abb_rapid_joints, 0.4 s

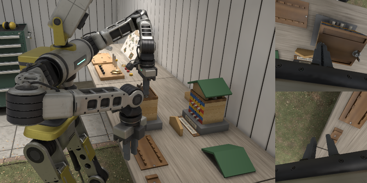R joints 111 62 -116 116 -84 80 75, 390 -270 132, 0 0 -100, 41 91 0, 26. L joints 120 34 -113 117 -69 75 104, 365 109 186, 0 0 -100, -48 88 0, 3. Torso joints 437. Base. Camera 559 -944 666, -20 89 -41, 97 22 1
T_ROB_R: MoveAbsJ [111.4,62.5,-115.6,116.3,-84.1,80.0,75.3], vmax, fine, tool0;
T_ROB_R: g_MoveTo 26.4;
T_ROB_L: MoveAbsJ [120.1,34.4,-112.9,117.1,-69.5,75.2,103.8], vmax, fine, tool0;
T_ROB_L: g_MoveTo 2.7;
Set_torso [436.6];
Set_base [0.0,0.0,0.0];

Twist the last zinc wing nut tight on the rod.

T_ROB_L: MoveAbsJ [118.1,35.0,-110.6,117.0,-70.7,76.9,86.7], vmax, fine, tool0;
T_ROB_L: g_MoveTo 0.0;
